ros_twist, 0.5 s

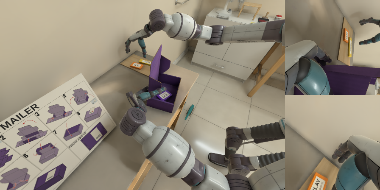R 915 -253 921, 3 0 -100, 99 -14 3, 108, tips 21 -6 153, 30 122 155, 6 122 154. L 718 43 910, -53 -85 1, -67 42 61, 119, tips 22 14 152, 30 -129 154, 6 -130 155. Base. Camera 640 544 1416, 18 -65 -74, -96 -29 2

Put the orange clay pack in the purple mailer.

right_twist: {linear: {x: -0.010, y: -0.003, z: -0.125}, angular: {x: 0.00, y: 0.00, z: 0.00}}
right_gripper: {position: 0.104}
right_thumb: {thumb_x: 0.000, thumb_y: 0.002, thumb_z: 0.000}
right_index: {index_x: -0.001, index_y: -0.004, index_z: 0.000}
right_middle: {middle_x: 0.000, middle_y: -0.002, middle_z: 0.000}
left_twist: {linear: {x: 0.000, y: 0.000, z: 0.000}, angular: {x: 0.00, y: 0.00, z: 0.00}}
left_gripper: {position: 0.119}
left_thumb: {thumb_x: 0.000, thumb_y: 0.000, thumb_z: 0.000}
left_index: {index_x: 0.000, index_y: 0.000, index_z: 0.000}
left_middle: {middle_x: 0.000, middle_y: 0.000, middle_z: 0.000}
cmd_vel: {linear: {x: 0.000, y: 0.000}, angular: {z: 0.000}}
